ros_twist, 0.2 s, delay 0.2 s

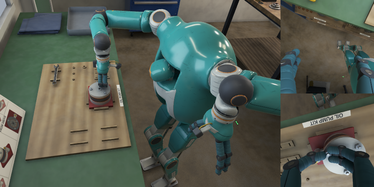R 363 -171 87, 0 0 -100, 43 90 0, 2, tips 0 -11 129, 12 8 131, -12 9 132. L 233 399 265, 1 0 -100, 0 -100 0, 126, tips 0 75 145, 12 -74 147, -12 -74 147. Base. Camera 602 619 822, -36 -62 -69, -90 43 7

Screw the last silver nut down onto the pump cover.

right_twist: {linear: {x: -0.003, y: 0.003, z: 0.000}, angular: {x: 0.01, y: 0.00, z: -2.01}}
right_gripper: {position: 0.000}
right_thumb: {thumb_x: 0.000, thumb_y: 0.000, thumb_z: 0.000}
right_index: {index_x: 0.000, index_y: 0.000, index_z: 0.000}
right_middle: {middle_x: 0.000, middle_y: 0.000, middle_z: 0.000}
left_twist: {linear: {x: 0.000, y: 0.000, z: 0.000}, angular: {x: 0.00, y: 0.00, z: 0.00}}
left_gripper: {position: 0.126}
left_thumb: {thumb_x: 0.000, thumb_y: 0.000, thumb_z: 0.000}
left_index: {index_x: 0.000, index_y: 0.000, index_z: 0.000}
left_middle: {middle_x: 0.000, middle_y: 0.000, middle_z: 0.000}
cmd_vel: {linear: {x: 0.000, y: 0.000}, angular: {z: 0.00}}
